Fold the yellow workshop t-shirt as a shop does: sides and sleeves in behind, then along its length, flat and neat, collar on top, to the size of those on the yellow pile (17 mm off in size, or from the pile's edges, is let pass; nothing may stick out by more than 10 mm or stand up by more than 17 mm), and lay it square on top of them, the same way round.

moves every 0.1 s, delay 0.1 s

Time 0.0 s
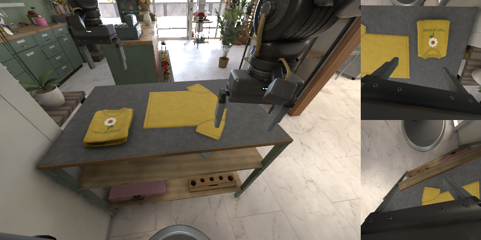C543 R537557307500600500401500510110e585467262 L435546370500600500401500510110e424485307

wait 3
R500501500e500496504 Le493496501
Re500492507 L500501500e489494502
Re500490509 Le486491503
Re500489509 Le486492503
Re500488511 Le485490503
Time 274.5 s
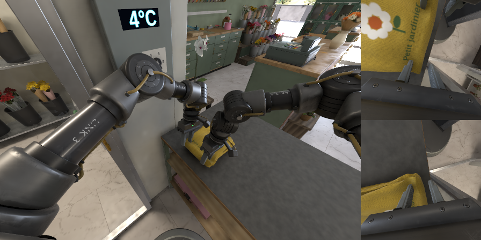C543 R528634327478596485427474437039e596540318 L507634351490595471427473437040e473537327

R495500496498500502500 L495500497499500501500
R496500496 L496500497499500501500
L498500497499500501500
hold
hold
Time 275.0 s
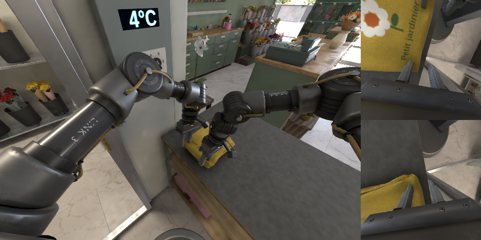C543 R526634325476596484427471438039e596541318 L505634350489595470428471437040e473536328

hold
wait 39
R500493500500500500497 L500493500500500500497
R501488500500500500497 L500487500500500500497
R501484500500500500497 L501484501500500500497
R502486500500500500497 L501486501500500500497
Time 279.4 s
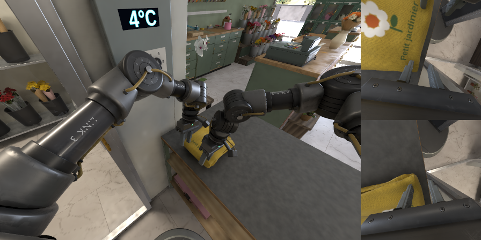C543 R526632325476596484427471438037e596540317 L506632350488595469428471438037e473535327

R503488501 L502488501
R505491503500500500497 L502490502500500500497
R508493505502500498500 L505493505502500498500
R511494508504500496497e497487498 L508495508504500495497
R516495511505500494500 L514495513505500493500
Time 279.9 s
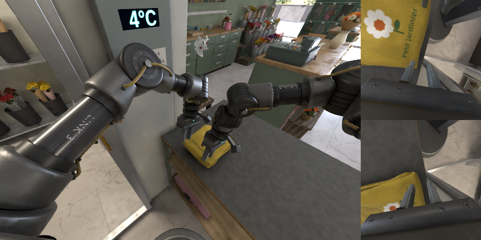C543 R528626326477596484427472437031e598536316 L507626351489595470427472437031e473531326

R521496515505500493497 L518495518506500493497
R526497518506500493500 L524497522506500494500
R529497520506500494497 L526498523506500494497
R528498519506500494500 L526498523505500494500
R527498518505500493497 L523498523506500493497
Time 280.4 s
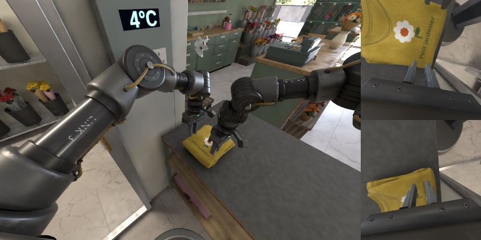C543 R539625334487599493425486435022e599530314 L516625360499598479425486435022e475533326

R524499518506500493500 L521499521506500493500
R522500517506500494497 L519500520507500492497
R521501515505500494500e499494498 L519501518507500492500
R522501515505501493497 L519501518507500492497
R521501515506500493500 L518502517507500492500
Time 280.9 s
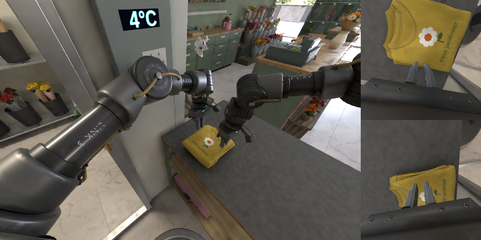C543 R551624342497600502424499435016e601528313 L527624370511599489424502435016e478538325

R520502514506500494497 L517501518507500492497
R520503514505500494500 L517503518507499492500
R521503515505500494497 L518503518507500492497
R521504515506500493500 L518504517507500492500
R518504513506500494497 L516504516506500492497
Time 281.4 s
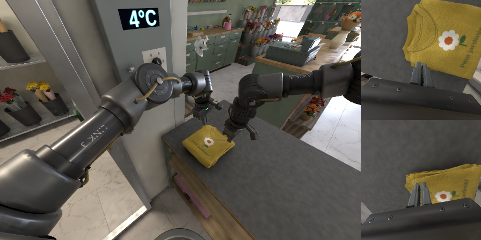C543 R561625350508599511425513435004e600526313 L535625379524597500426519436003e479542326

R511503508 L510503510504500495500
hold
hold
hold
R500500500
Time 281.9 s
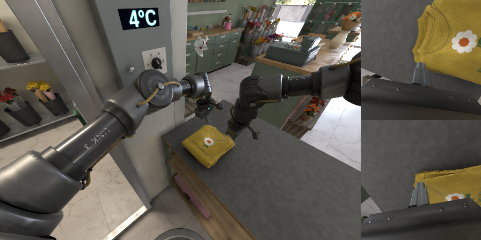C543 R566626353513598516426520436000e601527313 L540626383531595506427527437000e479546326

R499503498501500501500 L497502501499500499500
R498508495501500504500 L492507501497501499500
R497512493502499507500 L489512501495501498500
R497514494502498509500e521510493 L491513501494501498500
R498514496502499508500 L494513500495501498500
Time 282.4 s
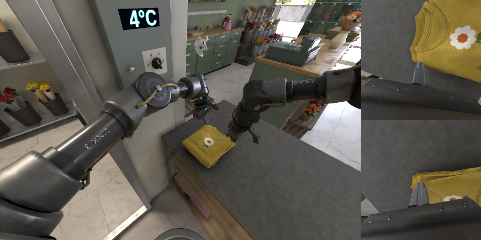C543 R565629351507598518425517436000e604529312 L537629383533594501427526437000e477548327

R499514498 L497512500497501499500
R500513499 L499512499
R499513501 L500511500
R499510500 L500509499
R500505500
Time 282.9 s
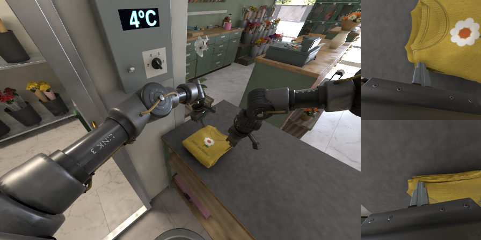C543 R565636351501598519425514436000e609535311 L536635383534594497427524436000e478555327

hold
hold
hold
hold
R500501500 L500502501
R500501500 L500503500
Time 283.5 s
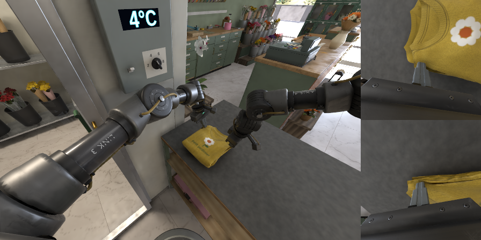C543 R565637351501598519425514436000e608536311 L536636383534594497427525437000e478555327

L500503500
R500501501 L501501500501500499500
R501501502 L502501501
R502501502 L502500501501500498500
R503500503 L503500502501500498500
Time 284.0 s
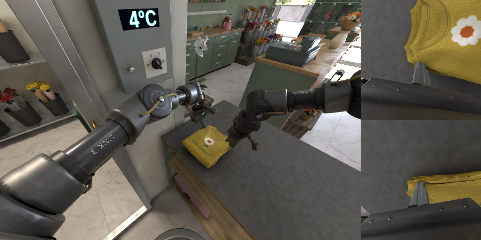C543 R565637351501598519425514436000e608536312 L536637384535594498427526437000e478556327

R503500504 L504500503502500498500
R503500505 L505501503
R503501505 L505501503501500499500
R503501504 L504500502
hold
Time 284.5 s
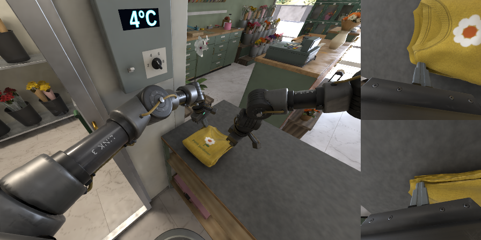C543 R566637353501598519425514436000e609536311 L538637385537593500428529437000e478557327

hold
R500500500
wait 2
R500492500499500499500 L500492500500500501500
R500484499 L499485500500500502500
R499482499499500498500 L499483499500500502500e505491498
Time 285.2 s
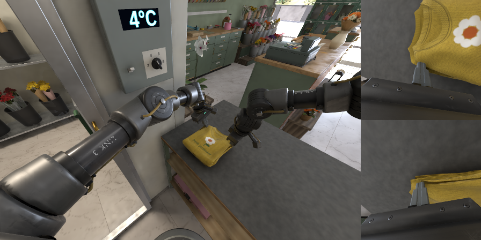C543 R567637353502598519425514436000e609536311 L538636385537593500428529437000e478557327

R497487498498500498500 L498488497499500503500e506494497
R491493499496501498500 L499494492500499506500e507490496
R484497500494501498500 L497498488502498509500e504482497
R480500499493501497500 L497501483502498510500
R480501497493501497500 L495500483502498510500
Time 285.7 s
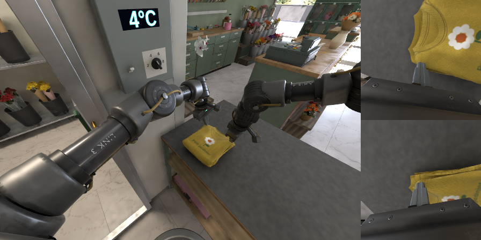C543 R564631353505599514424513436000e604532313 L538631382529596501426523437000e481551325

R486503497495501498500 L496503486501499507500
R493506498 L497506492
R497511499 L498511496499500502500
R499513500e495506503 L498513499
R499510500 L499510499
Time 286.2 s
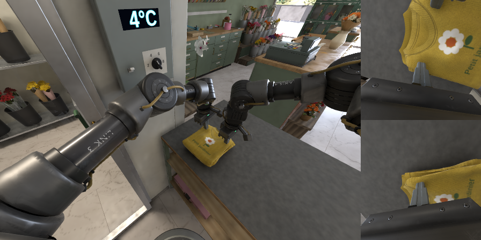C543 R558633352508599507424510436000e596533317 L536633377520598503425517436000e482547325

hold
hold
hold
hold
R499500499 L498500499499500501500
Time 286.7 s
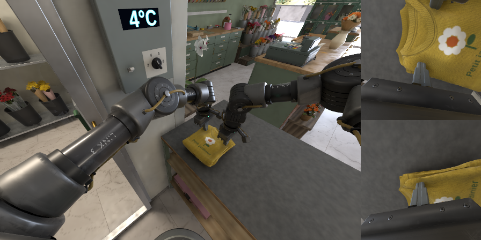C543 R558636352508599507424510436000e595534317 L536635377519598503425516436000e483549325

R497500497 L496500497
R496500496 L495500496499500502500
R496500497499499500500 L495500495
R496500497 L495501495498500502500
R496500497 L495500496
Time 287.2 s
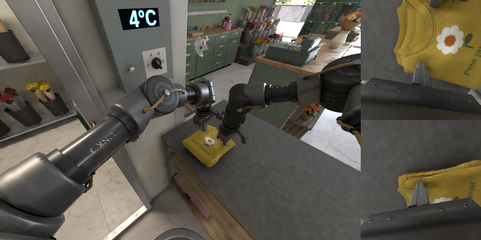C543 R557636351508599507424510436000e594534317 L534636376517599501425514435000e482548325

R495500497 L495500496498500502500
R495500497500500501500 L495500496
R495499497 L495501495499500502500
R497500497 L495500496499500501500
R498500498 L497500497499500501500
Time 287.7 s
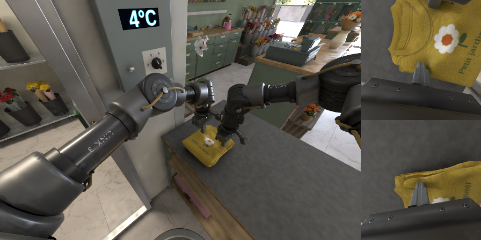C543 R554636350507600506425509435000e594534317 L532636374515599499425510435000e481547325

hold
hold
hold
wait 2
R498500499 L497500498
R497500498 L495500495499500501500
